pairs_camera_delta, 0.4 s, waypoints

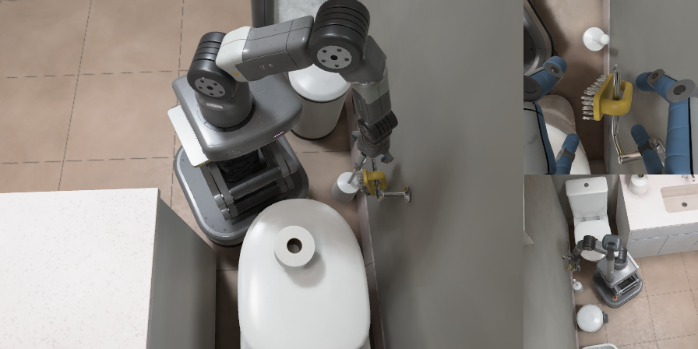R 310 -67 1025, 23 21 95, 73 60 -31, 86, tips 0 -60 123, 40 0 123, 0 40 123, -59 0 124. Camera 1096, -3 -34 -94

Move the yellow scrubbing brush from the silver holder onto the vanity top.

position x=+47 y=+61 z=+66 rotation rx=-12.2 ry=-6.7 rz=+9.9 index index_x=+0 index_y=+0 index_z=+0 middle middle_x=+0 middle_y=+0 middle_z=+0 ring ring_x=+0 ring_y=+0 ring_z=+0
